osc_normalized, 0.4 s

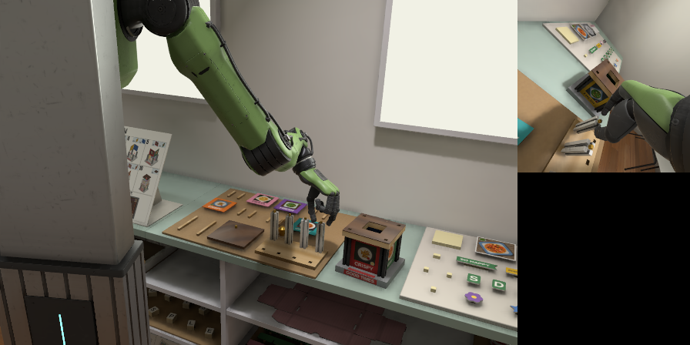R 306 -492 118, -21 6 -98, -36 -93 2, 15, tips 15 26 124, 15 68 126, 6 43 74, -10 40 66. Base. Camera -862 -452 685, 93 11 -35, 12 -99 1

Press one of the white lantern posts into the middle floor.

[-0.002, 0.001, -0.115, 0.020, -0.014, -0.003, 0.69, 0.000, 0.000, 0.000, 0.000, 0.000, 0.000, 0.000, 0.000, 0.000, 0.000, 0.000, 0.000, 0.000, 0.000, 0.000]
